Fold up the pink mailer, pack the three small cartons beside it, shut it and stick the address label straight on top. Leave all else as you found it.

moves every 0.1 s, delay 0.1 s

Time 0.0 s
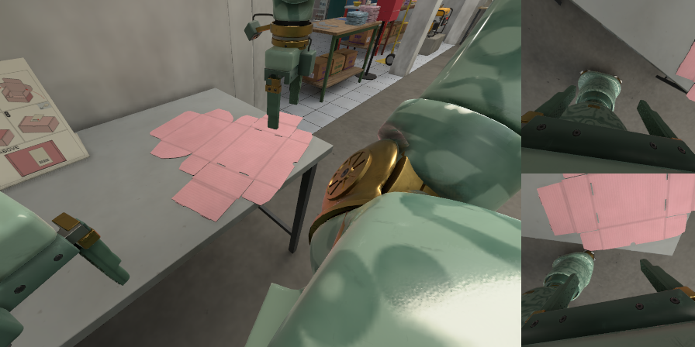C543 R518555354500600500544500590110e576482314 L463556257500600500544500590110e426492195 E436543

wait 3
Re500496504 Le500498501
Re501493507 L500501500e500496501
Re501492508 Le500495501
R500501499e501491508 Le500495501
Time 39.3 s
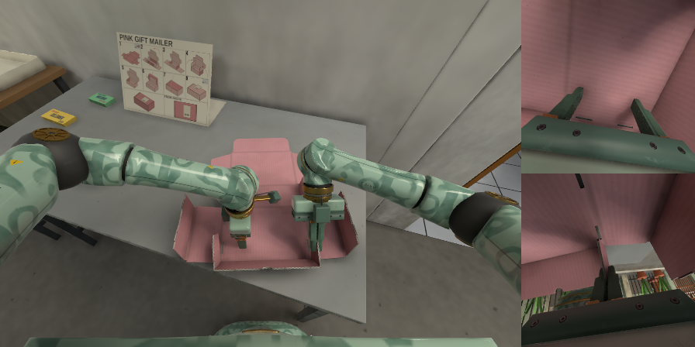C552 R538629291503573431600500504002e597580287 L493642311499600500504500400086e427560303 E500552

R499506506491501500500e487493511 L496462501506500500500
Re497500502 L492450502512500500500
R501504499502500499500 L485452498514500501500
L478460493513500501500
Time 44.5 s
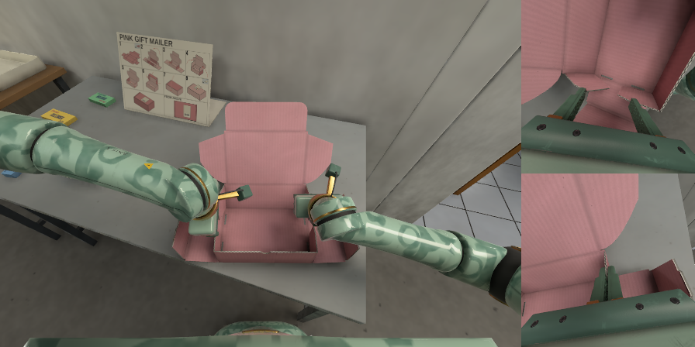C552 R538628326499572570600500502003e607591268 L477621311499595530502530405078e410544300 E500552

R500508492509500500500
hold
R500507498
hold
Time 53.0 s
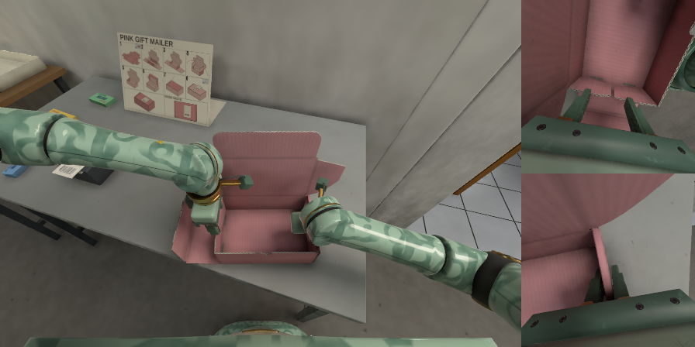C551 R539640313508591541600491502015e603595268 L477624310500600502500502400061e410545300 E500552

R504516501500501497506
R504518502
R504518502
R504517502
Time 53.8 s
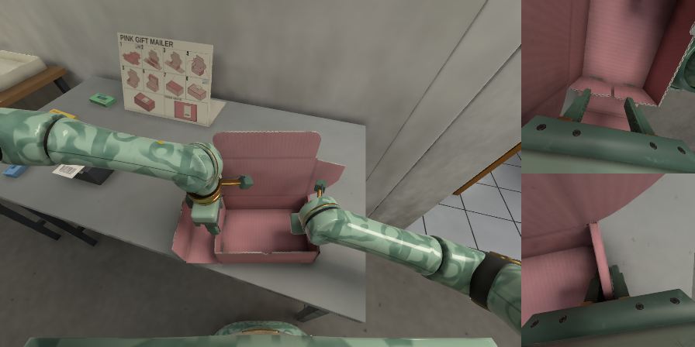C551 R539642313508592538600490502015e602596268 L477625311500600503500503400061e410545301 E500552

R505516503502500495500 L496494498497494499540
R506515503503500494500 L494481499497488497540
R505515504503501494500 L495483500498481495520
R505514504503501495497 L496490502498475494500
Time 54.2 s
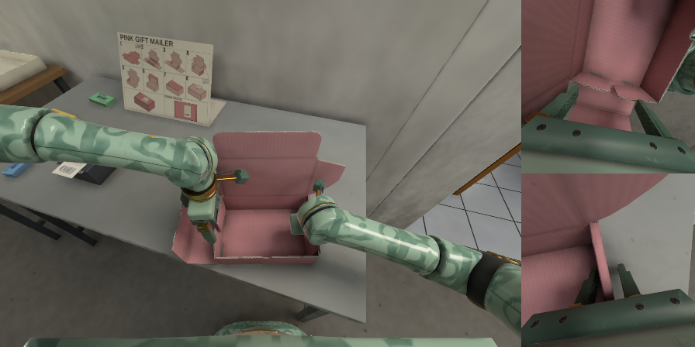C551 R540642312511592537599487503035e602596268 L476620310503600500509500400101e408542299 E500552

R502506504504501500500 L495495503498473493500
R501497504504501503500 L494495503498472492500
R501497504 L494495501498473492500
R501499502 L493495501498473493500
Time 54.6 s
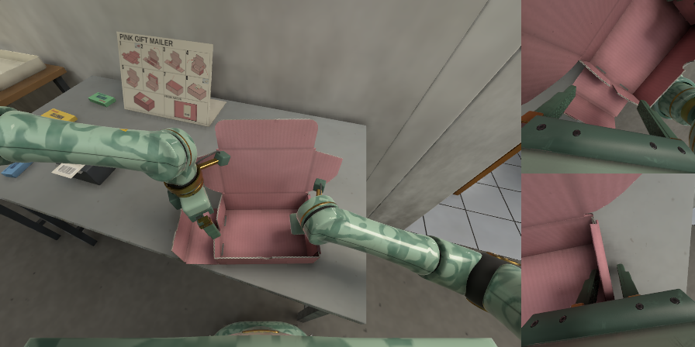C552 R540641312511592537599488502033e602596267 L473617310513599501547494412110e399540293 E500552

L493496501498473493500
L493496501499472492500
L493496501499473492500
R500500500501500500500 L492496502498473493500
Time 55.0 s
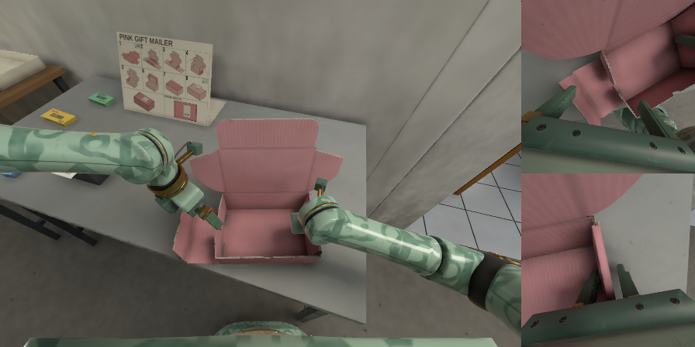C552 R540641312511591539599488502033e602596267 L470615310524597506579485440110e391541286 E500552

L492496502498473493500
L492495502499473492500
L492495502499473492500
L493496501498475493500
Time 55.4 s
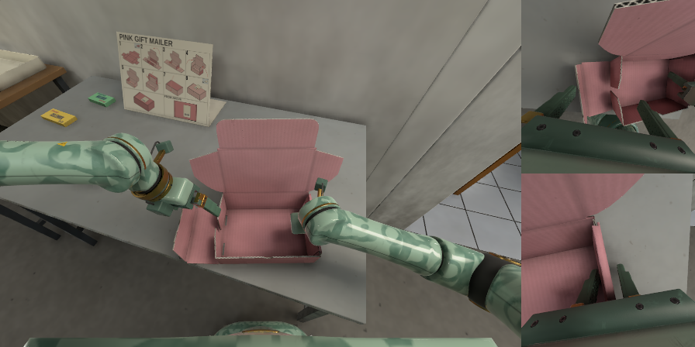C552 R540641312510591539599488502033e602596267 L466612311530594516594473478110e384542279 E500552

L496498501499484496500
hold
hold
hold
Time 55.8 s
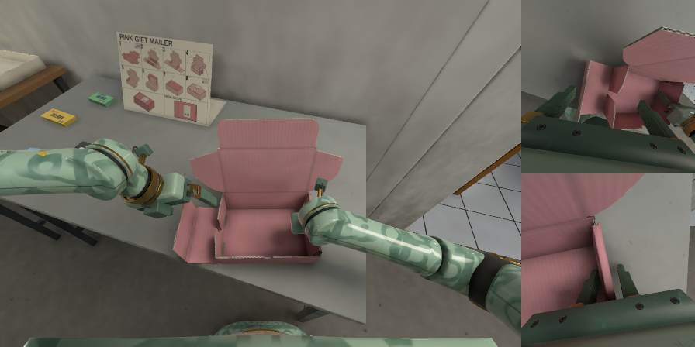C552 R540641312511591539599488502033e602596267 L464611312532592522594467502110e381543275 E500552

R501502502500500502467 L503523504500500500500e506509507
R500503503500499504500 L506546508500499500500e512521513
L507549506
L506542502
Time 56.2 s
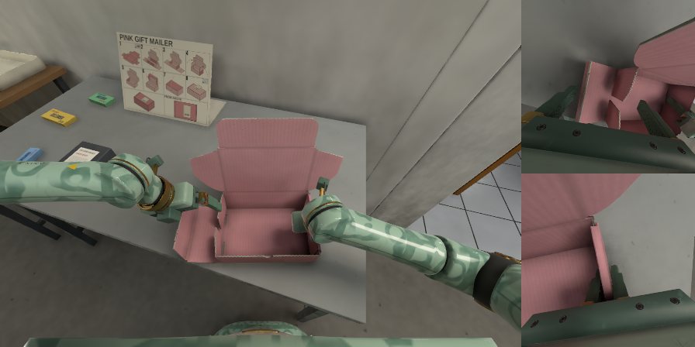C552 R539641313506592539600493503013e603595267 L466624314532592522594467502110e384547278 E500552

L504533499
L504524499
L506513500
L507504500
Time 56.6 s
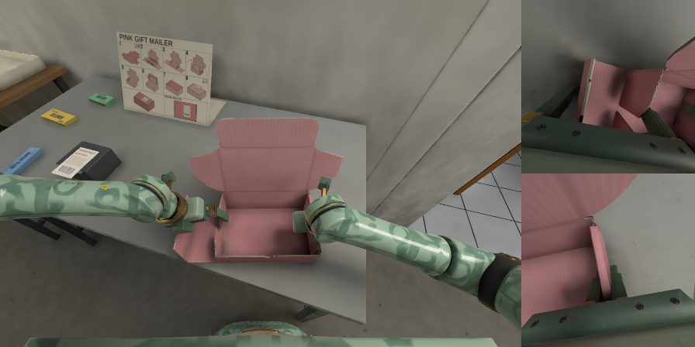C552 R539641313503592539600495503011e605595266 L468637314532592522594467502110e388556281 E500552

L506494500
L507485500
L511479500502499499500
R502503501 L515477501504499498500
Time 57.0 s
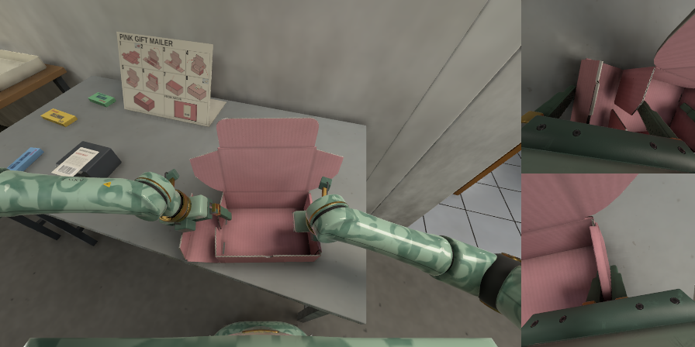C552 R539641313503592539600495503011e605595266 L471633314530592523595468503110e390556282 E500552

R502503501 L520476500505499495500
L523476500505498493500e503497504
L526478501505498489500e504500503
L527480501506498486500
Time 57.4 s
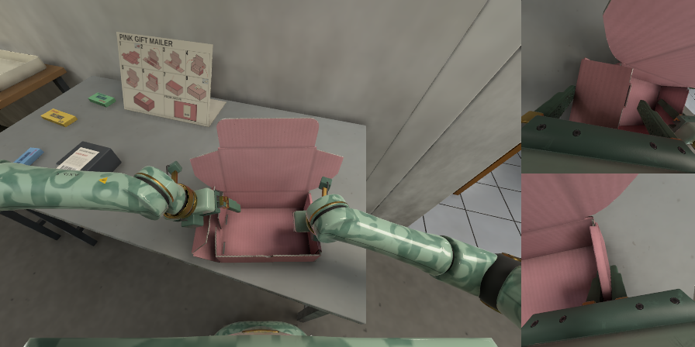C552 R539641313503592539600496504011e605595266 L479623315536588531592462503110e391554284 E500552

L524485500505498485500
L519490500504498486500
L511494500504498490500
L503498500504497493460
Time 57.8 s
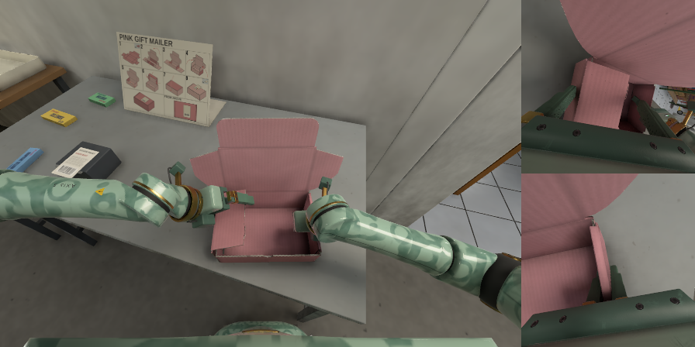C552 R539641313503592539600496504010e605594266 L488617315551577538583444502110e391558283 E500552

L493505500503498496460
L487510499502499500468
L495512498501500508500
L500516499500500518497
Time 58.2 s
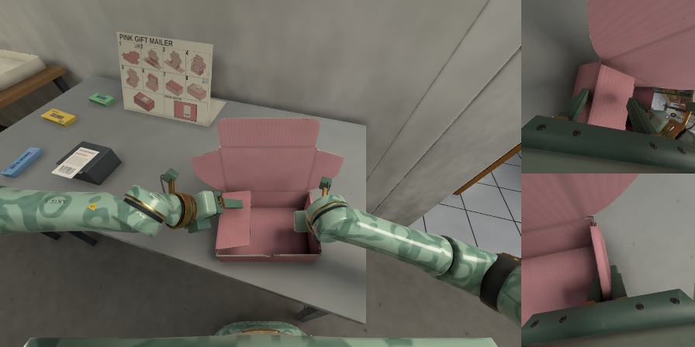C552 R539641313503592539600495503011e605594266 L484620315550575543582444502069e388561278 E500552

L502513501499500522500e532499532
L502509501499499523496e536495534
L500509500500500523500e539495531
L500510500500500523493
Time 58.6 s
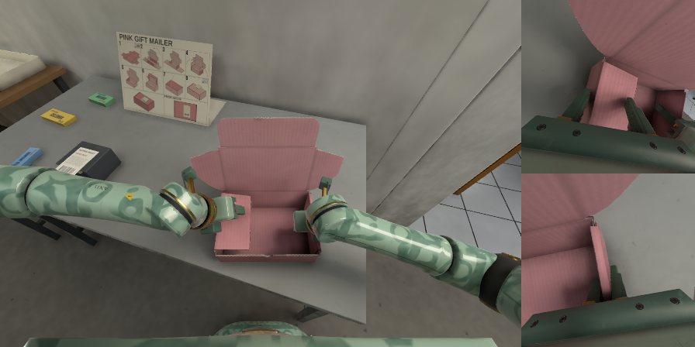C552 R539641313503592539600495503010e605595266 L485625315524587542596473503062e400561289 E500552

L498512500499500521500
L497513500499500519491
L494514500500500515500
L493516500500500510490
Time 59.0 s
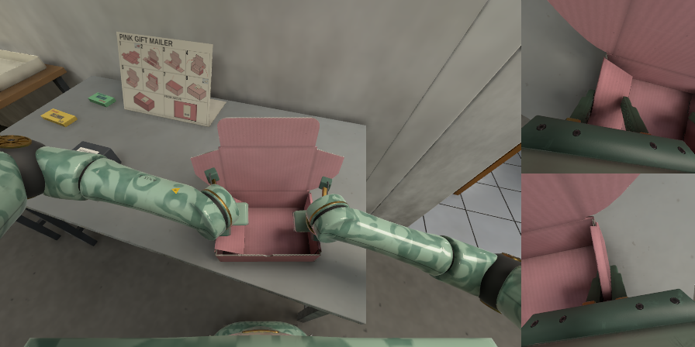C552 R539641313503592539600495503010e605594266 L484630315496591542600503503048e415560299 E500552

L491515500499500507490
L491514500499500505490
L489512500500500504484
L489511500500500502466
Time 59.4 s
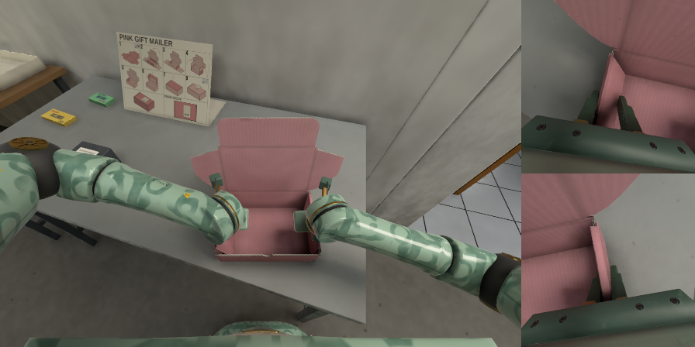C552 R539641313503592539600496503010e605595266 L480634315488590542599512502030e419562300 E500552

L492507501
hold
L497503501
hold
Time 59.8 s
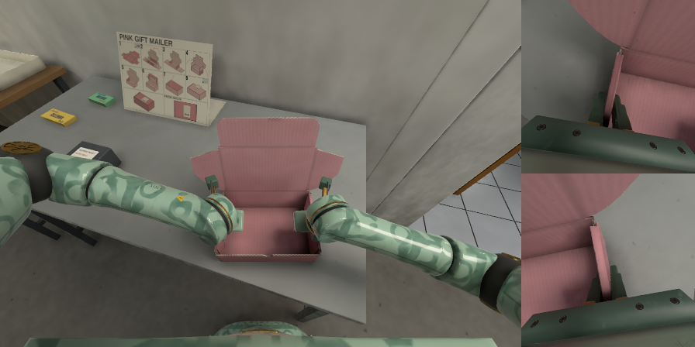C552 R539641313503592539600496503010e605595266 L479636315490590542599510501014e416563299 E500552

hold
hold
hold
hold
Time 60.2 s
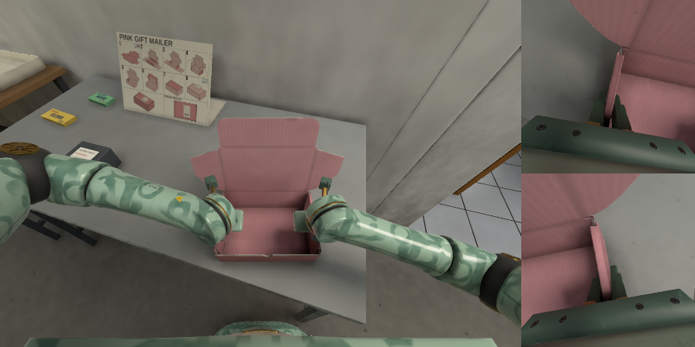C552 R539641313503592539600496503010e605595266 L479636315491590542600509501013e416563298 E500552

R502503500501501495506 L497505501500498504506
L496507501
L496511501
R502503500500501497506 L496515500
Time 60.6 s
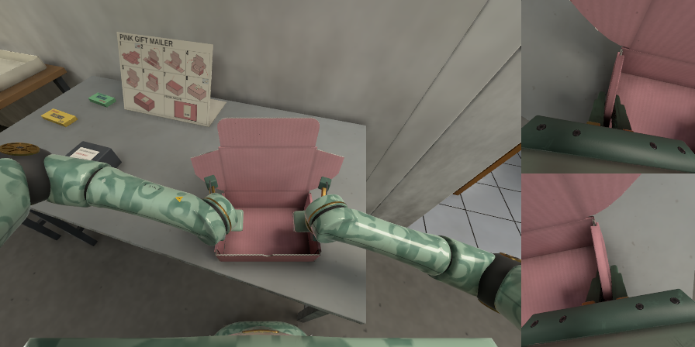C551 R539641313504592539600494503012e605595267 L479636315491591542600509502013e416563298 E500552

L496519500
L496519501500499505506
L497517501500499504506
L497517501
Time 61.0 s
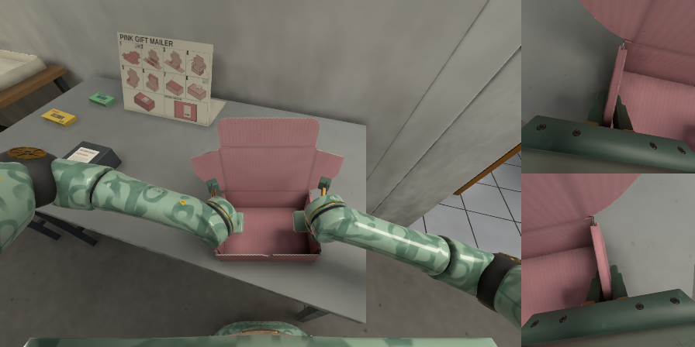C551 R539641314505592539600494503012e604595267 L479639315490591541599510502016e417565298 E500552

L497517502502499503506
L497517502502499503500
hold
hold
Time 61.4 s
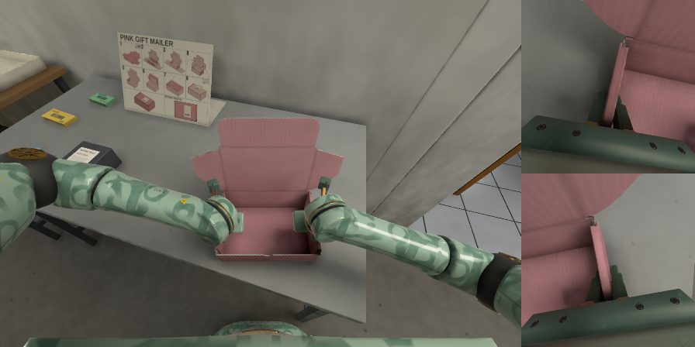C551 R540641314505592539600494503012e604595267 L479640315490592539599510501016e417565298 E500552

hold
L497515503504499504520
L496515503504499505500
L495514503504499506500
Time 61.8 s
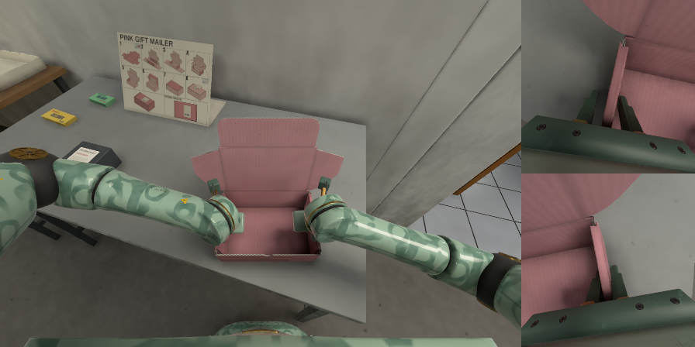C551 R540641314505592539600494503012e604595267 L479640315489592538599511501036e417565298 E500552

L494515503504499507500
R502503501500500497518 L495514504504499506496
R503502501501500495500 L497509504505499501500
R503497501501500495500 L500500504505498498496
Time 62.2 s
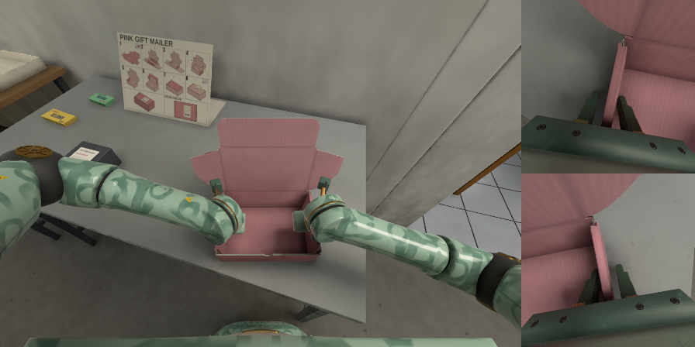C551 R540641314506592539600492503030e604595267 L478640315486592538599515501033e418565299 E500552

R500479501e495497508 L501480503504498499500e501488504
R497459500500500498540e493493514 L503460503504499500540e502474509
R500454495497500500500 L501453497500500500500
R505460489493501502500 L496457490495500499500
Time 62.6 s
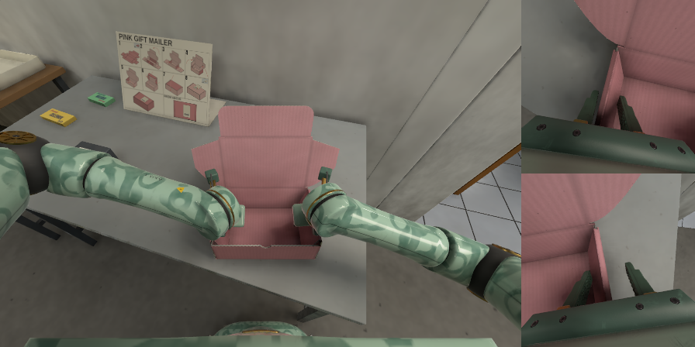C552 R540629313509592538599489503070e602594270 L479628314488591540599512503051e417559300 E500552

R514469481486501503500e520468519 L486466481487499497500
R523476474480501504500e533459514 L477474472480498495500
R527478469476502505500e535462502 L474478467476498493500
R526480470477502506500e531469494 L475480467477499493500
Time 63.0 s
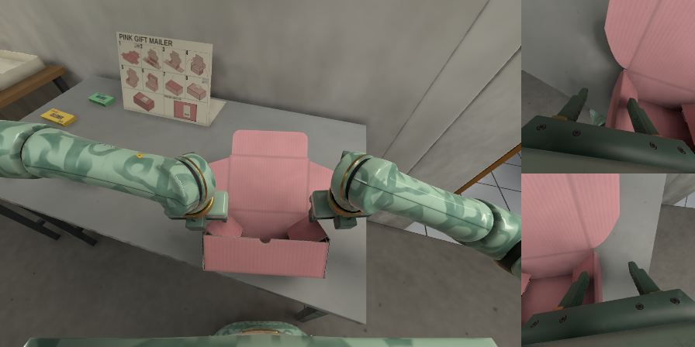C552 R547616303504599516600495503070e610582276 L472614305494598519600505502070e407547297 E500552

R516487482486501504500e519482495 L485487479486500496500
R505495494e506493500 L495496493494500499500
R501500499e500498501
Re499500500 L500500500
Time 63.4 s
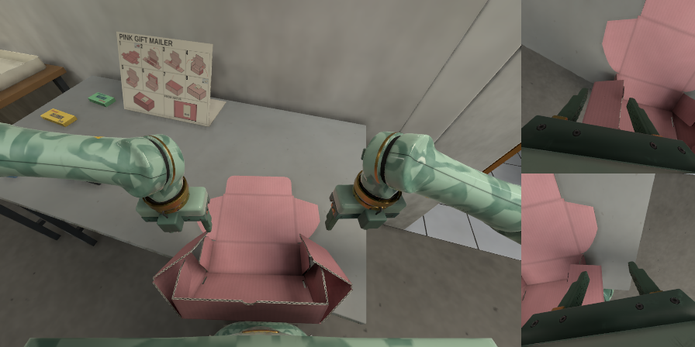C552 R552611297499600499600501502070e619574274 L467610298500600501600500502070e396544291 E500552

hold
hold
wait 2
R500501500
hold
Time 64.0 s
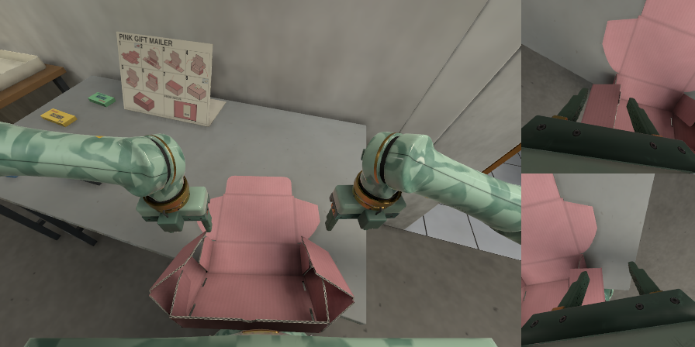C552 R553611297500600499600500502070e619574274 L467610298499600501600501502070e396544291 E500552

hold
hold
R494506519500501501480 L494506520501501498480
R488513538501503503500 L488512541502502497500
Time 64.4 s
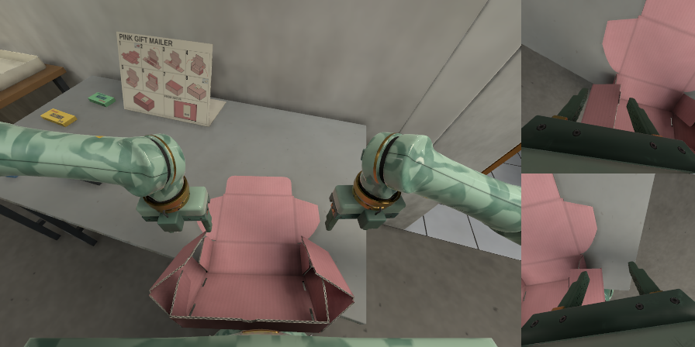C552 R552612298499600499600501502066e619574274 L467610299500600501600500501066e396544291 E500552

R486517544502503504500e476524504 L485515549502502496500
R488519541503503504500 L487516547502502496500
R492527532504502503500 L490524539503502497500
R496535524504501502500 L494533530503501498500
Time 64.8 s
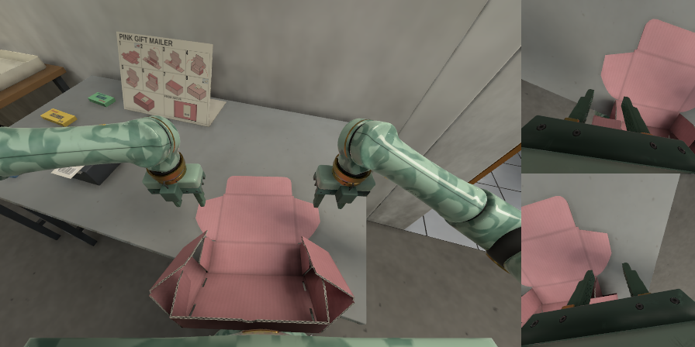C552 R547620317494600502600506498050e609582277 L461617319506600503600495499050e393549288 E500552

R498538516 L497538521503500499500
R499537510503500500500 L499540513504500500500
R500532505e489519485 L500536506
R500526501 L501529501
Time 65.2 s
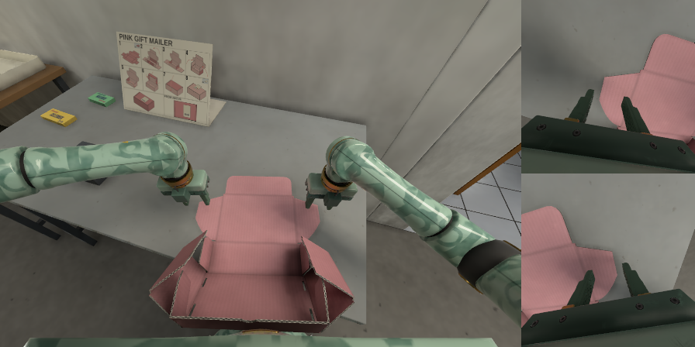C552 R546637323493600505600507498050e602593272 L460634327506600507600494498050e396558288 E500552

R499519500 L501520500
R499513500 L501513500
R499508499 L502508499
R498504499 L503504499
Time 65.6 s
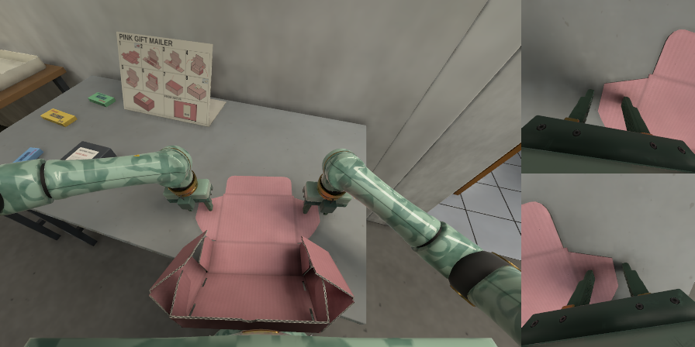C552 R546645323493600506600507498050e599597268 L460642328506600507600494498050e399564287 E500552

R495503499 L504502500
R493503499 L506502500
R491503499 L509502500
R490503500 L509501500
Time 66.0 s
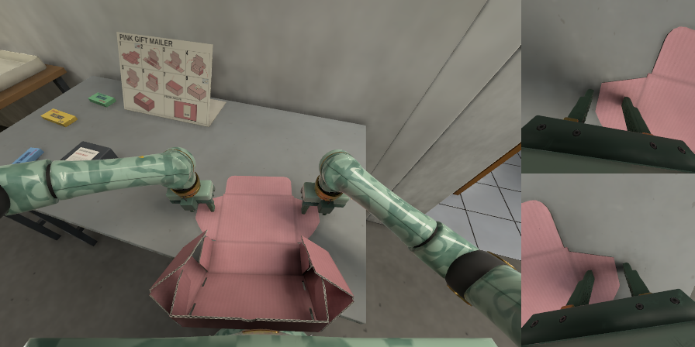C552 R545645324495600506600505498052e598597269 L462643328505600508600495498052e400564288 E500552

hold
hold
hold
R495502504 L502501506
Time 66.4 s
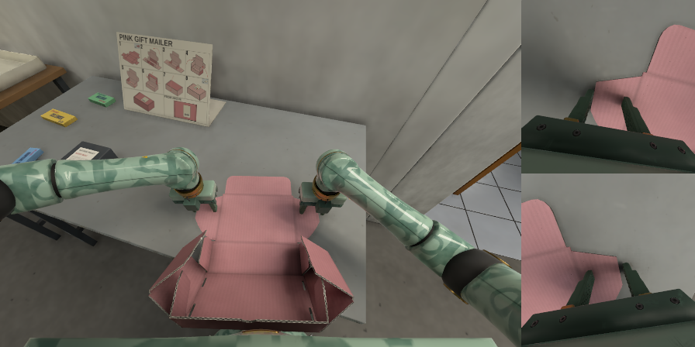C552 R543645324495600506600505498052e596597270 L463643328506600507600495498051e401565289 E500552

R496502511 L502501512
R499502524 L502501524
R501502533 L502501535
R502502544 L502501544
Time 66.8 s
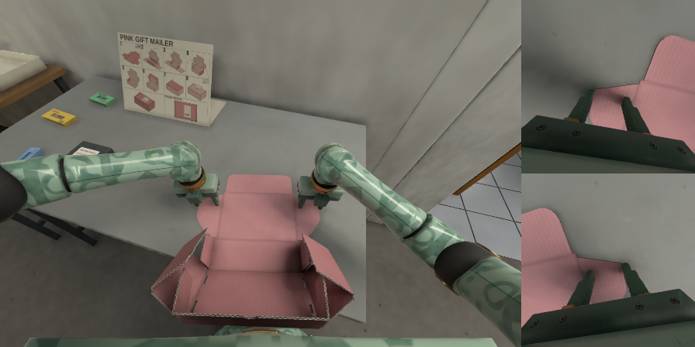C551 R543645330494600505600506497051e594597273 L464642335506600507600494498050e404565292 E500552

R502502551 L503500550
R500501500500500500500 L499500493500500500500
L500502499500500500500
hold
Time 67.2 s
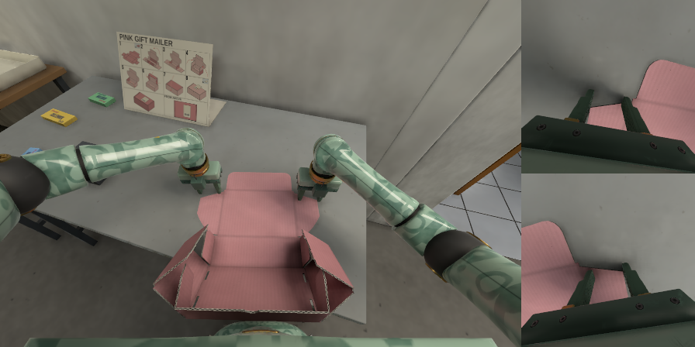C552 R543645335495600504600505496050e591595277 L465642344506600506600494499050e410565294 E500552

hold
hold
R500476499 L500475499
R499452498500498500490 L499452499500501499525
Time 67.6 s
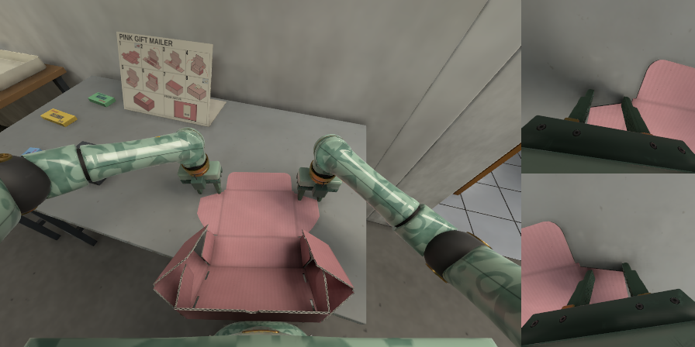C552 R543644335495600504600505496050e591595276 L465641343506600505600494499050e410565294 E500552

R496449492500492500500 L497450498500507500500
R492458485499485500500 L496461497500514501500
R489465480498479500500 L495470497500521501500
R487469476498475500500 L494474496499525502500
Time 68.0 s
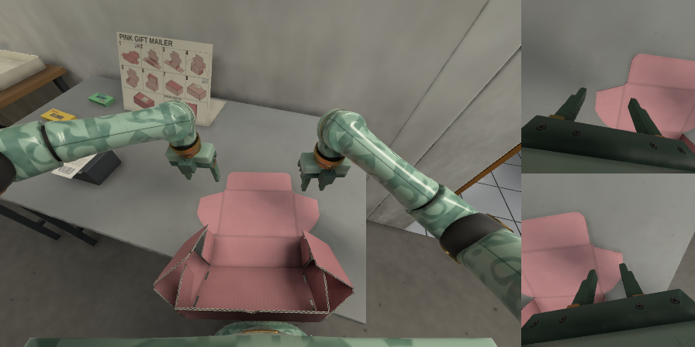C552 R541623331494600503599506513040e596587282 L463622343506600506598495483075e405555295 E500552

R485471473498473500500e503485510 L494476496499526502500
R485472473498473500500e502483512 L494477495500527502500
R485472473498473500500e504476516 L493478495500527502500
R486472473498472500500e503473517 L493478496500526502500
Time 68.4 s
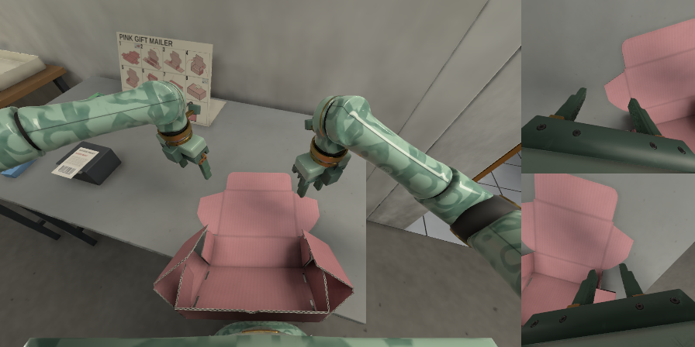C552 R534611320493600499586507550040e598580287 L460611341505600503584497445075e402550294 E500552

R486473472498472500500e499473516 L493477496500526502500
R485475471498473500500e496473516 L493478495500526502500
R482478468498473500500e490476516 L493478495500526501500
R479483464498473499500e486478516 L493478496499526501500
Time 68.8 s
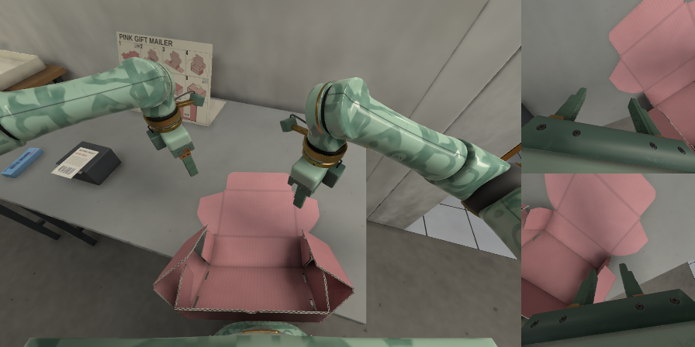C552 R528599307494600494559508581040e598569294 L457601339504600502555500416075e399546293 E500552

R477488461498473499500e479484515 L494477496500526502500
R475492459498473500500 L494478495500526502500
R474494458498473500500 L493478495500526502500
R476494461498474500500e468489512 L493479496500524502500
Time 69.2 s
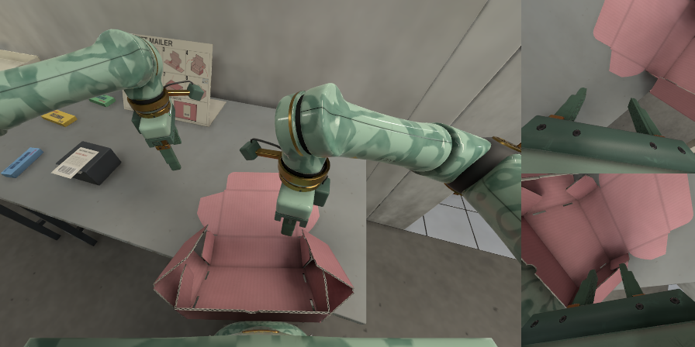C552 R517595290498600491521510597040e589562300 L454591337502600501516501401075e397542292 E500552

R486496475498484500500e481491507 L496487498500515501500
hold
R500500499
hold
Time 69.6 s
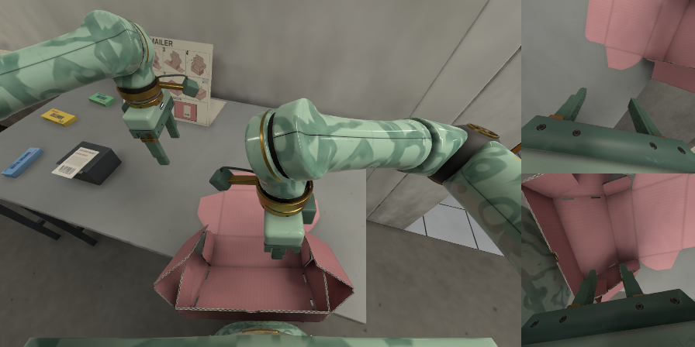C552 R512593282500599489502511599040e580559303 L453587336501600501498501400075e396540291 E500552

B499500500
B490500500
B476500500
B464500501
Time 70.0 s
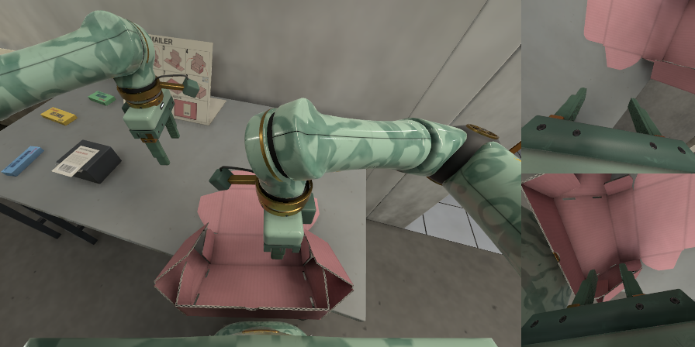C552 R512594281500599488502512599040e580559303 L453588336501600500498500400075e396540291 E500552

L500497495 B461500501
B467500500
B481500500
hold
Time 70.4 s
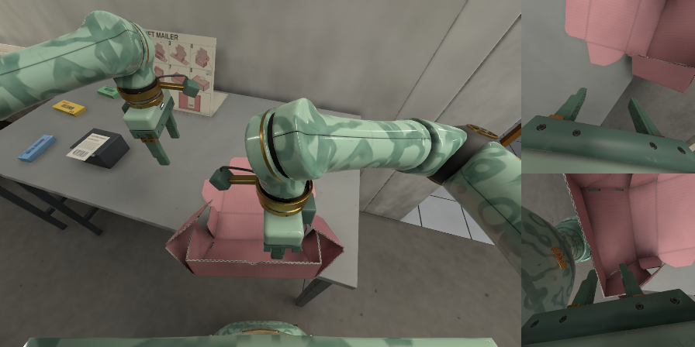C551 R512593282500599489502511599040e580559306 L453587336501600501498501400075e396540293 E500552

hold
hold
hold
R498510486
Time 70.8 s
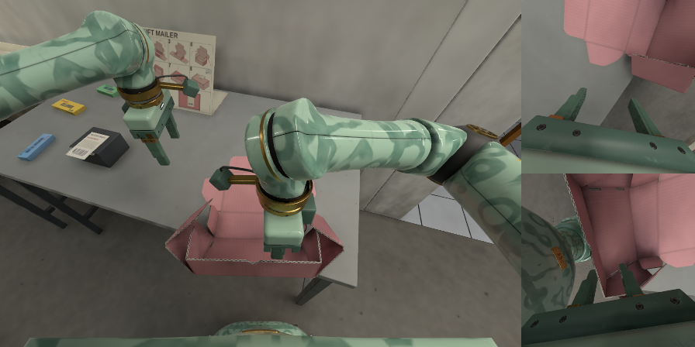C552 R512594282500599488502512599040e580559303 L453587336501600501498501400075e396540291 E500552

R497522477
R498527483
R499529491e499529488
R500530495e502532485
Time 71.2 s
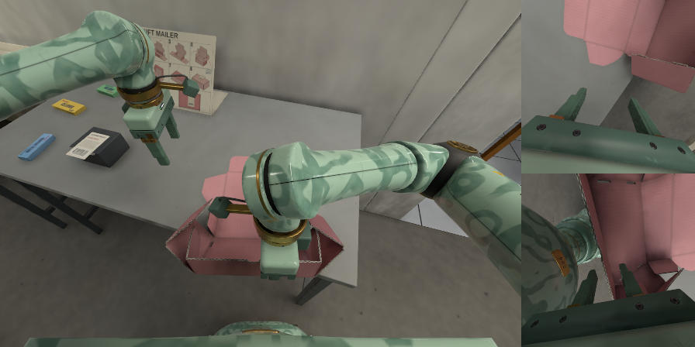C552 R511603275500599489502511599040e579566301 L453587336501600501498501400075e396540291 E500552

R500528497e503528485
R500517498e502516491
R500505499e500505497
Re500500499
